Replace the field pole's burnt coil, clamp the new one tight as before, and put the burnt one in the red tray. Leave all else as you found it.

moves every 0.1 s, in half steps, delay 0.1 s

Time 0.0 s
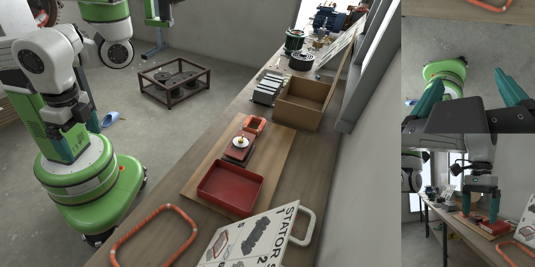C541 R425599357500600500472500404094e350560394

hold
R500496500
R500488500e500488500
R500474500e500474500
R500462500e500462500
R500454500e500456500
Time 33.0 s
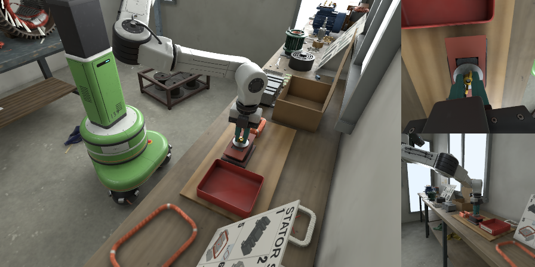C541 R534634402500600500405500533016e452552410

R500500500500392500500e511472494
R500500500500390500500
R500500500500388500500
R500500500500388500500e508478497
R500500500500390500500
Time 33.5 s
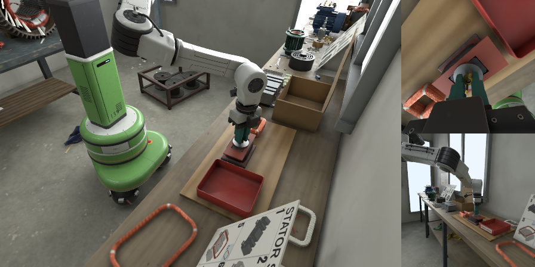C541 R534634402500600500419500441016e454546408

R500500500500390500500e508474497
R500500500500390500500
R500500500498390499500
R499500502498390499500e507482498
R499500502499390502500
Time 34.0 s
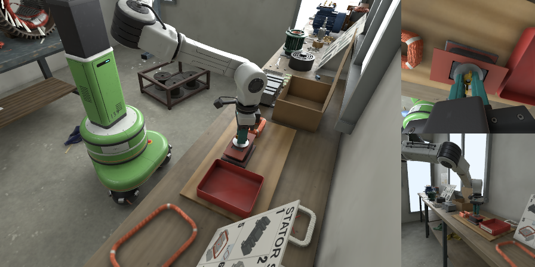C541 R534634401500600500507500400016e455541408

R499500502499388502500e513480499
R499500502500394500532
R499500502500426500500
R499500502500460500500
R499500502500482500500
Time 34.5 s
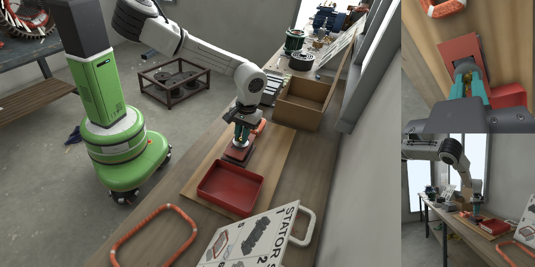C541 R534634401500600500583500445016e457537407

hold
hold
R500498500500504500500
R500498500500524500500
R499500502500548500500e500502500
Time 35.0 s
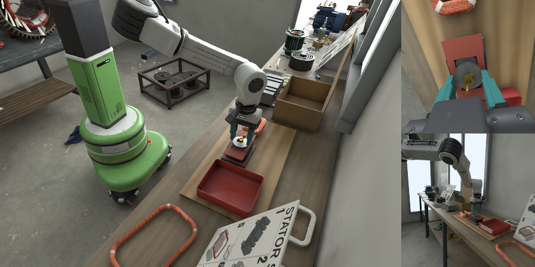C541 R534634401500600500587500451048e457537407

R499500502500578500500
R500498500500602500500e496510500
R500500500500612500500
R500500500500612500500e493516502
R500500500500612500500
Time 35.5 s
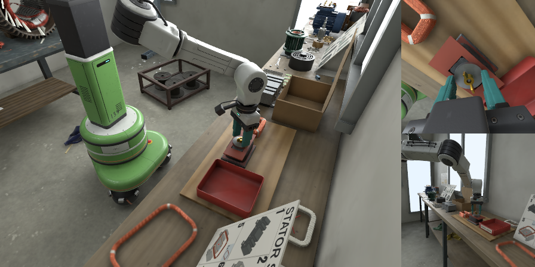C541 R534634402500600500531500405048e456539408

R500498500500614500500e493514502
R500500500500614500500
R500500500500614500500
R500500500500614500500e492522503
R500498500500614500460
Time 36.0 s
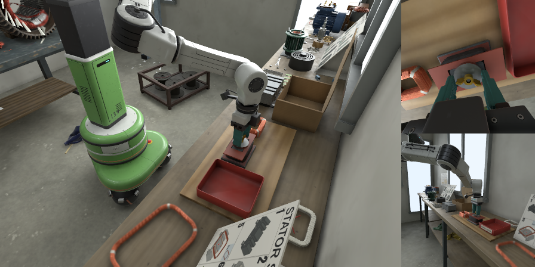C541 R534634402500600500433500425048e454545408

R500498500500612500460e494522504
R500500500500612500460e492522505
R500500500500614500500
R500500500500606500500e493526506
R500500500498568499460
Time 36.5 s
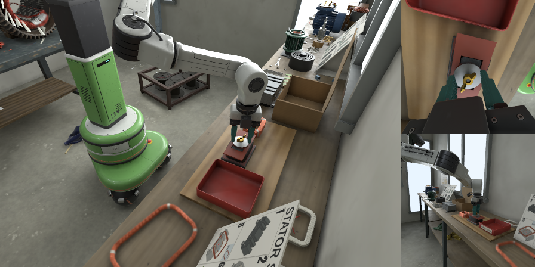C541 R534634402499600500400499510045e452551409

hold
hold
hold
hold
hold
R498498499500454500500e501484496
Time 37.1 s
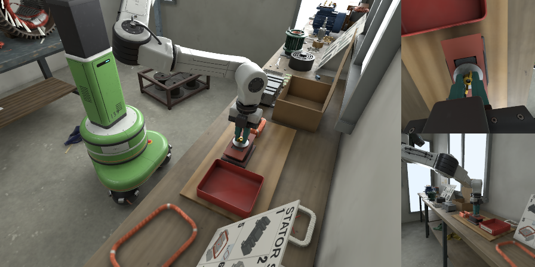C541 R534634402500600500412500548016e452553410

R498498499500408500500
R498498499500388500500e505470493
R498498499500386500500
R500498500499386502500e510476495
R500498500499386502500e510474495
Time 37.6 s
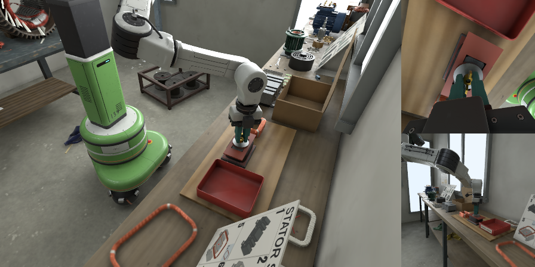C541 R534634402500600500403500476016e453548409

R500498500500386500500
R500498500500386500500e508476497
R500498500499386502500
R500498500500386500500e510476497
R500498500500386500500
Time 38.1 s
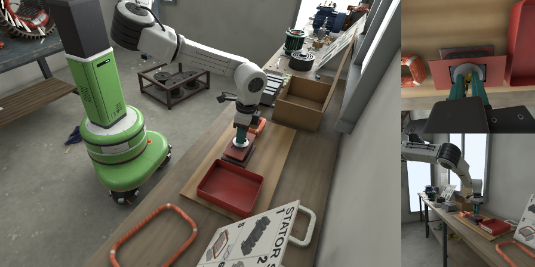C541 R534634401500600500472500404016e455542408

R499498502500386500500e507482498
R499498502500386500500
R501498503500390500532e509482499
R501498503500410500500
R499500502500434500500
